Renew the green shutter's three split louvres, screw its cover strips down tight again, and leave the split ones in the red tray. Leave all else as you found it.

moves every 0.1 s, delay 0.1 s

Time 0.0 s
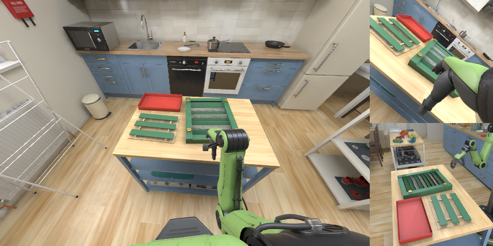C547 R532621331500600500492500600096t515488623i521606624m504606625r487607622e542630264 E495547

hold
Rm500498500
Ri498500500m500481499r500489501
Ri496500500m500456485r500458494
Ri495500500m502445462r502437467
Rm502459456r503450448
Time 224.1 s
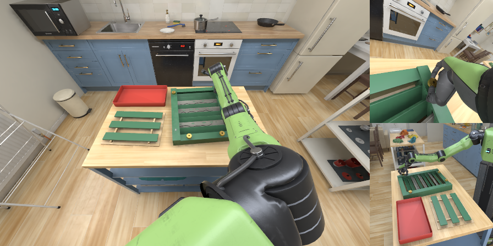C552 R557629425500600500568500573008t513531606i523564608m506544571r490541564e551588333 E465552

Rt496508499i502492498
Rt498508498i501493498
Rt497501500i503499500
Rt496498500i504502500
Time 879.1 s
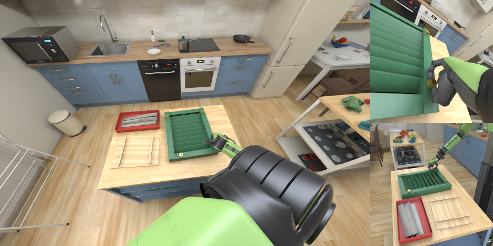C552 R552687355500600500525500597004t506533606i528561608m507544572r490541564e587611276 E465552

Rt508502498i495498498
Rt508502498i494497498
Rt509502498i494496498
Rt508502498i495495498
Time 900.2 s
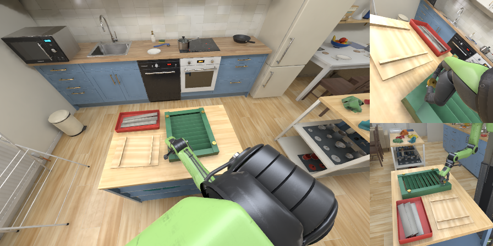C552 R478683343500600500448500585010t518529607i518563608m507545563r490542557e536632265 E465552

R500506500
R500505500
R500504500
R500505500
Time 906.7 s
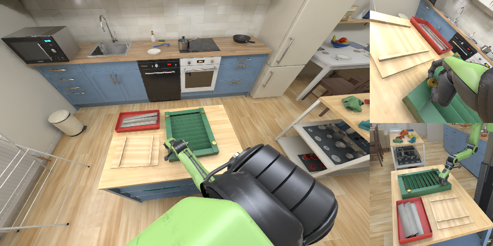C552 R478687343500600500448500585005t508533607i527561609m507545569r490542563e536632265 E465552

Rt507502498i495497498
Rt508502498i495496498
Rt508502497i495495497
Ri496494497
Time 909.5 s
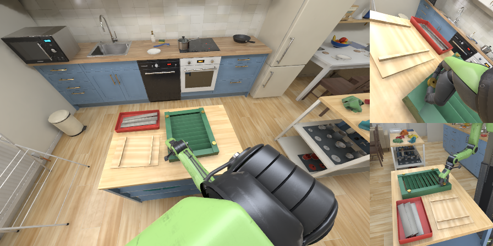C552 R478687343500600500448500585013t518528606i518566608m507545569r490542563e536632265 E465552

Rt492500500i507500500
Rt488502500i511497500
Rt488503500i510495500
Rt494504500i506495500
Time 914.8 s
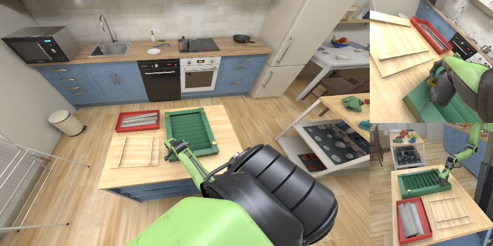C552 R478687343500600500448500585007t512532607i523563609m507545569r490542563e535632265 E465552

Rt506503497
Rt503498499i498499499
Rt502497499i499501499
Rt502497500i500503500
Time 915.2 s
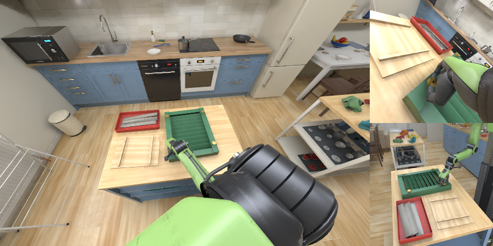C552 R478687343500600500448500585011t517529607i518565609m507545569r490542563e535632264 E465552

Rt499498500i502503500
Rt494499500i506501500
Rt489501500i510498500
Rt488503500i511495500
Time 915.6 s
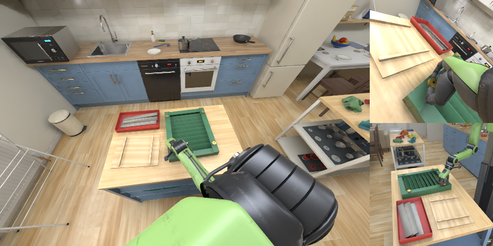C552 R478687343500600500448500585014t514527607i522567608m507545569r490542563e536632265 E465552

Rt492504500i506495500
Rt498505499i501494499
Rt503507499i496493498
Rt505507499i496493498
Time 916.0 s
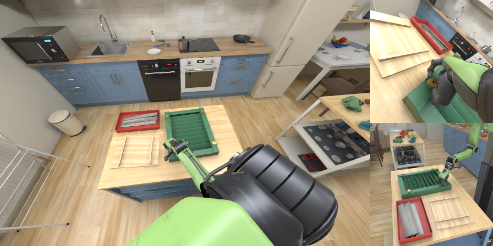C552 R478687343500600500448500585006t505532606i530561608m507545569r490542563e536632265 E465552

Rt505505499
Rt505503499i496496498
Rt506503499
Rt507503498i495497497
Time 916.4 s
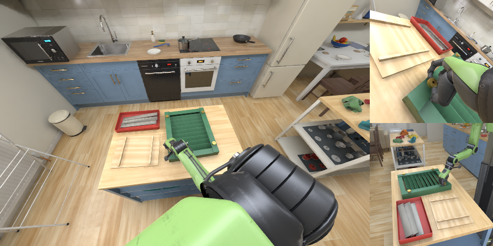C552 R478687343500600500448500585005t507533607i528560609m507545569r490542563e536632265 E465552

Rt508502498i495497498
Rt508502497i494496497
Rt508503498i495495498
Ri496494497
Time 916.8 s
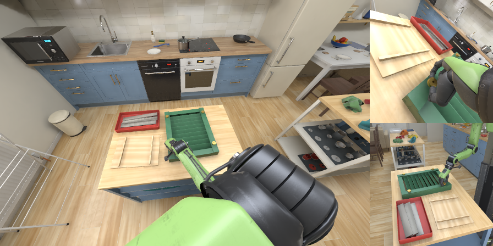C552 R478687343500600500448500585008t513532607i522564609m507545569r490542563e535632265 E465552

Rt505503498
Rt502498499i498500499
Rt502497499i500503500
Rt501497499
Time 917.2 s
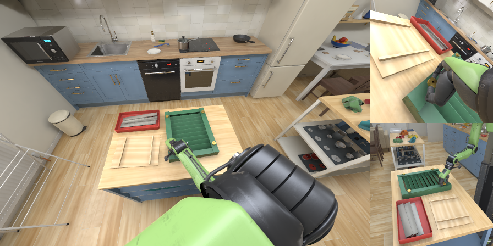C552 R478687343500600500448500585011t517529607i517565608m507545569r490542563e535632264 E465552

Rt496498500i504502500
Rt491500500i509499500
Rt487502500i511497499
Rt490504500i509495500
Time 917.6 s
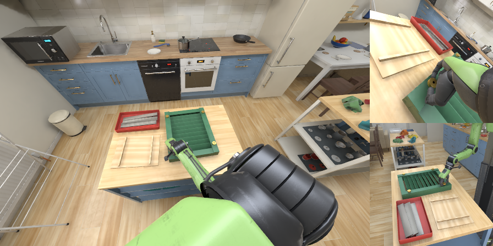C552 R478687343500600500448500585014t512527607i524567609m507545569r490542563e536632265 E465552

Rt496505500i504495499
Rt502507499i499493499
Rt505507499i496493498
Rt505505499i496494498
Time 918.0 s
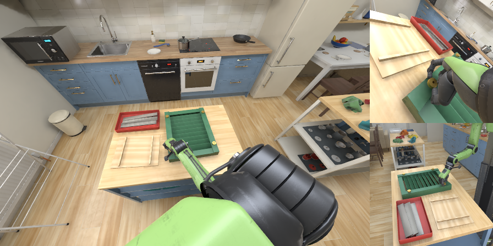C552 R478687343500600500448500585005t506533606i530560608m507545569r490542563e536632265 E465552

Rt505504499
Ri495497498
Rt506503498i495497498
Rt507502498i494497498
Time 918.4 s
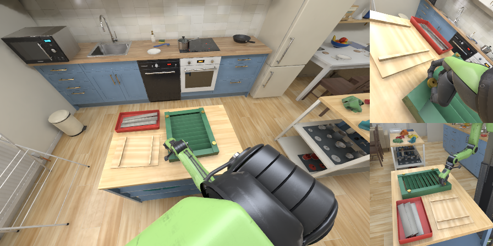C552 R478687343500600500448500585005t508533607i527561608m507545569r490542563e536632265 E465552

Rt508502498i495496498
Rt508502498i495495498
Rt507503497i496494497
Rt506504497i497494497
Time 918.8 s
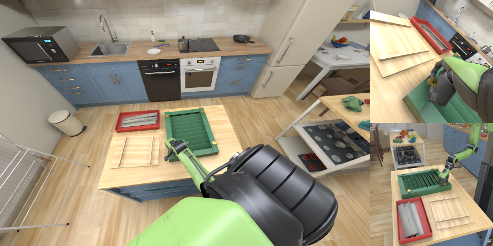C552 R478687343500600500448500585009t514531608i521564609m507545569r490542563e535632265 E465552

Rt503498499i498499499
Rt502497499i499502499
Rt501497499i500504499
Rt498498500i503503500
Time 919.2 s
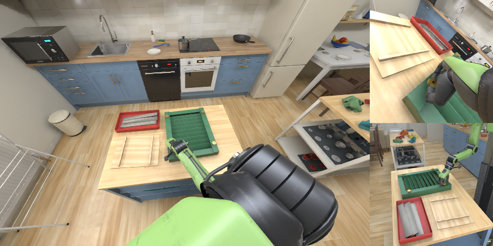C552 R478687343500600500448500585012t518528607i518566608m507545569r490542563e535632265 E465552

Rt493500500i507500500
Rt488502500i510497500
Rt488503500i510495500
Rt493504500i505495500
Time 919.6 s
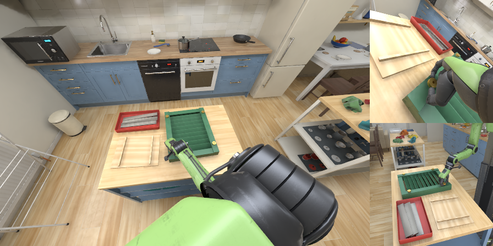C552 R478687343500600500448500585013t509528606i527566608m507545569r490542563e536632265 E465552

Rt499505499i500494499
Rt504507499i496493498
Rt505507499i496493498
Rt505504500i497495499
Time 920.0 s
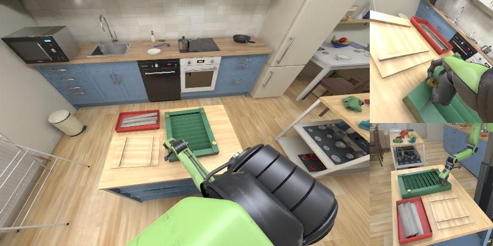C552 R478687343500600500448500585004t506533606i529560608m507545569r490542563e536632265 E465552

Rt506503499i497496499
Rt506503498i495497498
Rt507503498
Rt508502498i495497497
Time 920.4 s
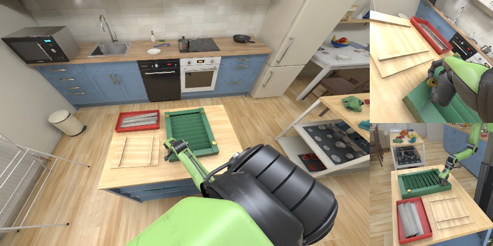C552 R478687343500600500448500585006t508533607i526561609m507545569r490542563e535632265 E465552

Rt508502498i495496497
Rt508502497i495495497
Ri496494498
Rt505503498
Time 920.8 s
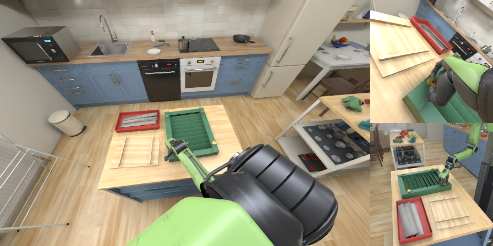C552 R478687343500600500448500585009t515531607i520564609m507545569r490542563e535632265 E465552

Rt502498499i498500499
Rt501496499i499503499
Rt500497499i501503499
Rt495499500i505502500
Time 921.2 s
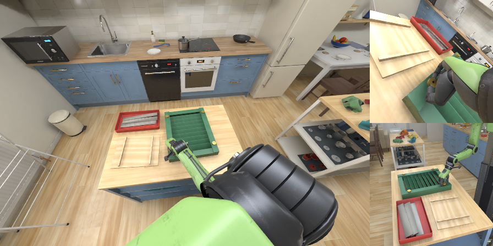C552 R478687343500600500448500585013t518528606i517566608m507545569r490542563e536632265 E465552

Rt490501500i510499500
Rt488502500i512496500
Rt491503500i508495500
Rt497505500i502494499
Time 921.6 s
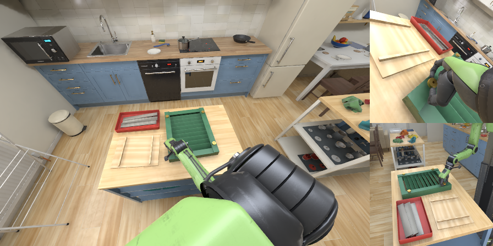C552 R478687343500600500448500585012t507528606i529565608m507545569r490542563e536632265 E465552

Rt502507500i497493499
Rt505508499i496493498
Rt505505499i496495499
Rt505504499
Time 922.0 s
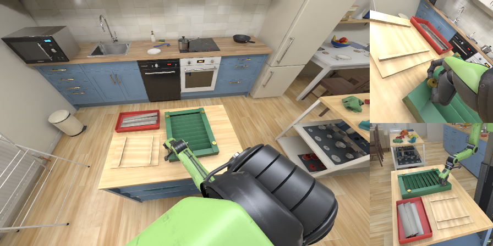C552 R478687343500600500448500585004t506533607i529559608m507545569r490542563e536632265 E465552

Rt506503498i496496498
Rt506503498i495497498
Rt507502498i494497498
Rt508502498i494496498
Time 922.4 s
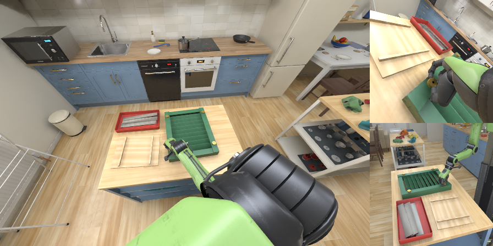C552 R478687343500600500448500585006t509533607i526562609m507545569r490542563e535632265 E465552

Rt508502497i495495497
Rt507503497i496494497
hold
Rt502498499i498499499
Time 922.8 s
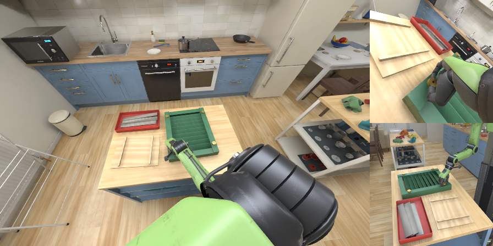C552 R478687343500600500448500585009t516531607i519564609m507545569r490542563e535632265 E465552

Rt501497499i499503499
Rt501497499i500503499
Rt498498500i504502500
Rt492500500i508500500
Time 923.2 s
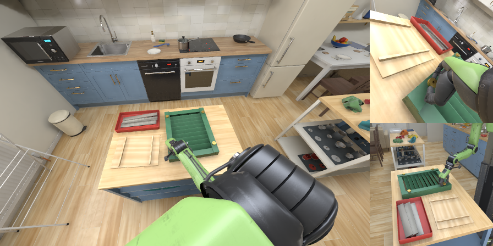C552 R478687343500600500448500585014t518527606i518567608m507545569r490542563e536632265 E465552

Rt488502500i511497500
Rt489503500i510496500
Rt495504500i505495500
Rt500506500i499494499
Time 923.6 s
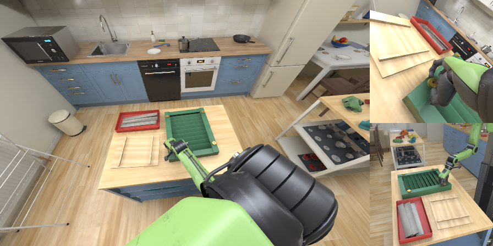C552 R478687343500600500448500585010t505529606i530564608m507545569r490542563e536632265 E465552

Rt504507499i496492498
Rt505506499i496494498
Rt505504499
Rt505503499i496496499
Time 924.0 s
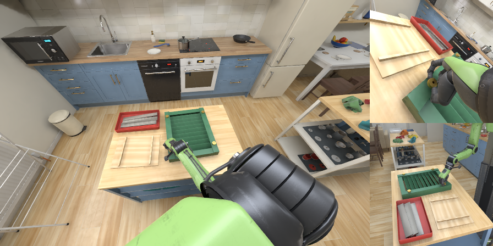C552 R478687343500600500448500585004t506533607i529559608m507545569r490542563e536632265 E465552

Rt506503498i495497498
Rt507503498i495497498
Rt508502498i495496498
Rt508502498i495495498
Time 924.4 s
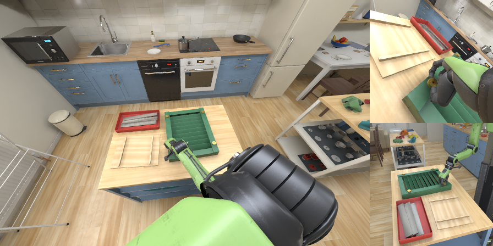C552 R478687343500600500448500585007t510532607i525563609m507545569r490542563e536632265 E465552

Rt508503497i495495497
Ri496494497
Rt503504497
Rt502501498i499497498
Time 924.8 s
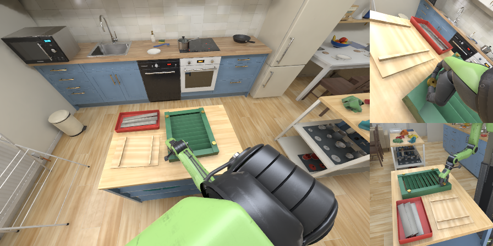C552 R478687343500600500448500585009t517530607i518564609m507545569r490542563e535632265 E465552

Rt501498499i500502499
Rt501497500i500504500
Rt501497500
hold
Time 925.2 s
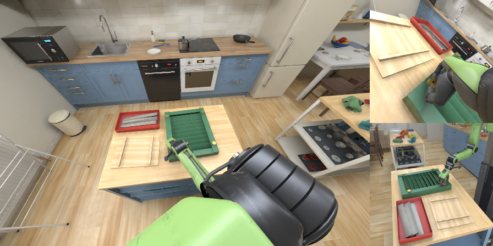C552 R478687343500600500448500585013t518528607i518567608m507545569r490542563e535632265 E465552

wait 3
Rt499499500m500499503r500499502
Rm500499504r500499503
Rt499502500i500498500m500499504r500499503
Rt500505500i500494500
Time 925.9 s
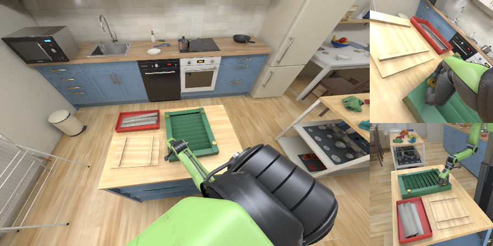C552 R478687343500600500448500585015t517526607i518568608m507544573r490541565e536632265 E465552

hold
Ri500494500
Rt500500499i501498498
Rt500502498i501496497m500500497r500500497
hold
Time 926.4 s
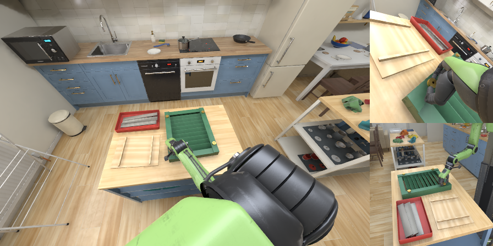C552 R478687343500600500448500585011t517528606i518564608m507543573r490540565e536632265 E465552

Rt500504498i500495498m500500497r500500497
Rm500500497r500500497
Rt500503499i501495498m500500497
Rm500500497r500500497
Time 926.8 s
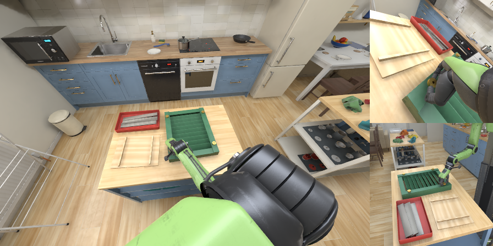C552 R478687343500600500448500585010t517529606i518564608m507544569r490540561e536632265 E465552

Rm500500497r500500497
hold
Rm500501498r500501498
hold
hold
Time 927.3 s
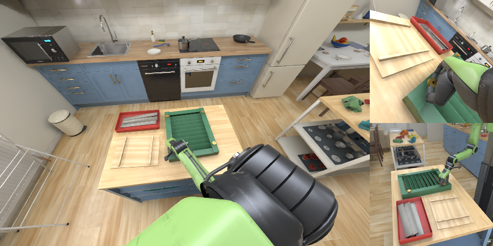C552 R478687343500600500448500585010t517529606i518564608m507545566r490541558e536632265 E465552

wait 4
Rt500503499i500497499m500500501r500500501
Rt500499500i500503500m500500502r500500502
Rt500497500i501505500m500500503r500499503
Rt496498500i504504500m500500503
Rt491500500i509500500r500500502
Rt488502500i512496500m500500502r500500502
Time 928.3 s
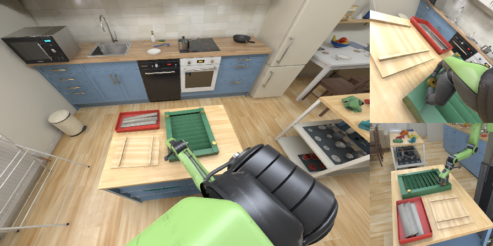C552 R478687343500600500448500585014t513527607i522568608m507544569r490541561e536632265 E465552

Rt489503500i509495500m500500502
Rt495504500i503495500
Rt501506499i498494499r500500501
Rt505508499i496493498m500500501
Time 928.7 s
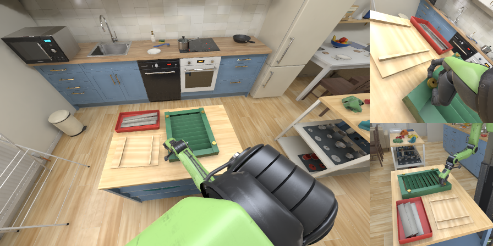C552 R478687343500600500448500585007t504532606i530562608m507544571r490541562e536632265 E465552

Rt505506499i496494498r500500501
Rt505504499
Rt505503499i496497499
Rt507502498i496497498m500500501
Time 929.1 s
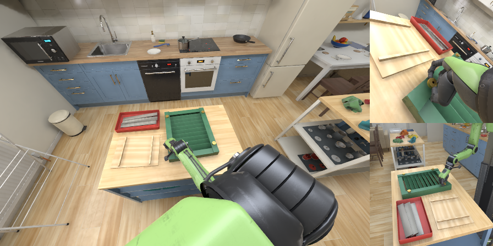C552 R478687343500600500448500585005t507533607i528561608m507544572r490541563e536632265 E465552

Rt508502498i495497498r500500501
Rt508502498i494497498
Rt508502498i494496498
Rt508503497i495495497
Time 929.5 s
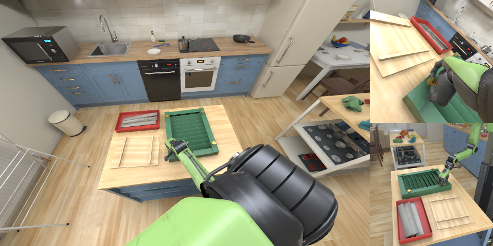C552 R478687343500600500448500585008t513532607i521565609m507544572r490541564e535632265 E465552

Rt507503497
Rt504498499i499499499
Rt502497500i499502500
Rt502497500i500504500
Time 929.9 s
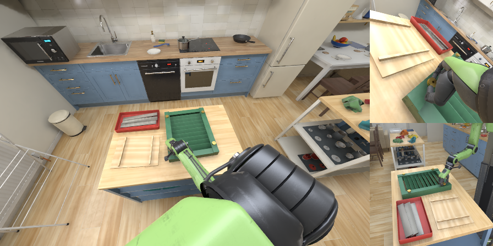C552 R478687343500600500448500585011t518529607i517565608m507544572r490541564e535632264 E465552

Rt498498500i501503500
Rt493499500i507501500
Rt487501500i511498500
Rt487503500i512495500
